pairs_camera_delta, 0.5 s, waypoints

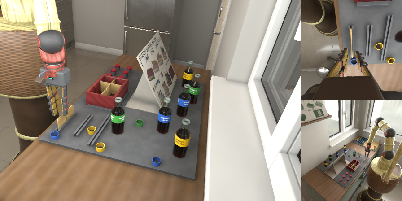R -355 36 919, -9 84 53, 97 20 -15, 26. Base. Camera 649, 9 -84 -53

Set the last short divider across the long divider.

position x=-1 y=+24 z=+18 rotation rx=-0.3 ry=+0.0 rz=-0.1 grip=-26 | base forward=+0 left=+0 turn_left=+0.0
